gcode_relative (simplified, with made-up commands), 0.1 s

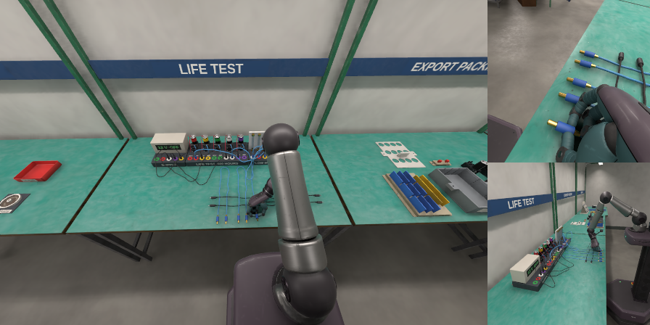R 367 76 -6, -46 -1 -89, -2 100 -1, 0, tips 19 37 105, 20 58 106, 7 44 65, -10 40 58, -21 40 53. Base. Camera 21 151 786, 67 -2 -74, -3 -100 0

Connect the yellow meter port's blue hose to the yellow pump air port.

G91 G1 X0.2 Y0.1 Z6.5
M100 (middle) 0.0 0.5 -0.9
M100 (little) -0.4 1.0 -1.3
